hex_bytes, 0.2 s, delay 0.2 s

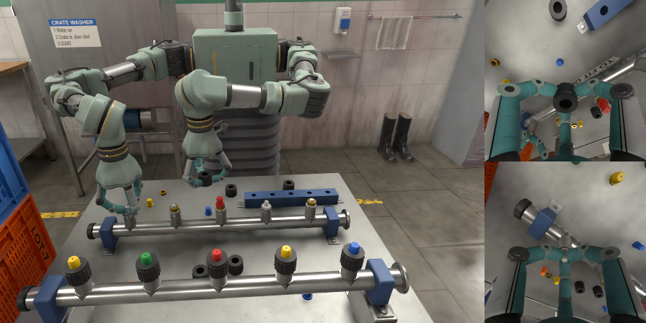R -277 454 576, 0 100 0, 98 0 21, 5, tips 0 -11 132, 9 5 132, -9 5 133. L -100 426 659, 0 100 1, 100 0 -6, 29, tips 0 23 131, 20 -10 132, -19 -11 131. Base. Camera 549, -1 49 87, 100 1 0

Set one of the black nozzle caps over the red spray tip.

800800800800800800FFF8008008008008008008008008007277FC7947FD80A5C8E6C800800800800800800800800800800800800
